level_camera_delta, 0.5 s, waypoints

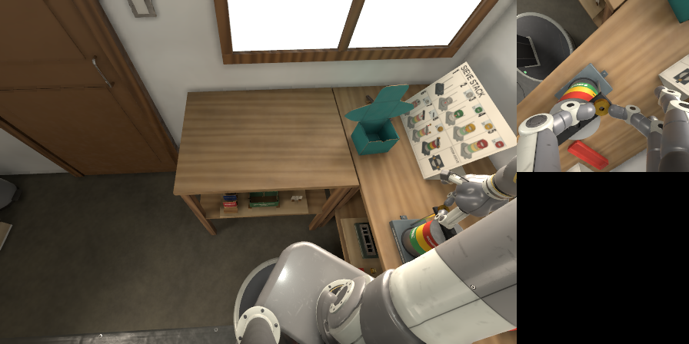R 576 669 237, 5 100 7, 64 -9 76, 20, tips 0 -24 158, 30 95 176, 0 19 161, -30 94 176. Base. Camera 874, 0 88 48, 100 0 0

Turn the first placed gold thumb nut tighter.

R501501497500586500485t500517491i500500500m500472482r500500500 B500500500
